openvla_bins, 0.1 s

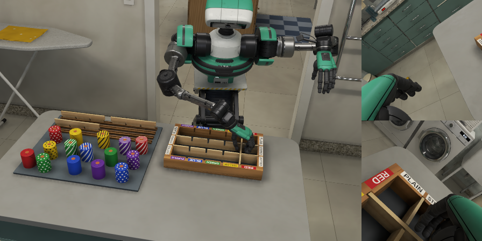R 260 116 1651, 0 84 54, 100 2 -3, 20, tips 15 29 124, 21 65 125, 4 64 125, -12 65 122, -27 67 109. L 581 -156 1644, -2 83 55, 1 -55 83, 96, tips 15 12 123, 21 -106 124, 4 -106 125, -13 -107 122, -28 -104 102. Base. Camera 1057, 2 -83 -55

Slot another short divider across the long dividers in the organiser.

124 117 122 128 131 130 56 128 128 128 128 128 128 128 128 128 128 128 128 128 128 128 128 128 128 128 128 128 255 128 128 128 128 128 128 128 128 128 128 128 128 128 128 128 128 128 128
